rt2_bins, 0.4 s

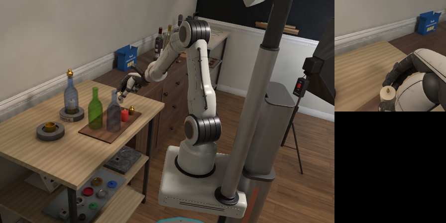R 498 -484 114, 54 19 -82, 34 -94 0, 32, tips 22 38 177, 34 90 178, 9 92 178, -14 60 80, -31 59 73. Base. Camera 154 960 864, 4 -87 -49, -99 -11 11

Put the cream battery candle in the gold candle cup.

0 150 149 169 128 129 124 222 129 130 128 127 127 128 128 128 128 128 128 128 128 128 128 128 128 128
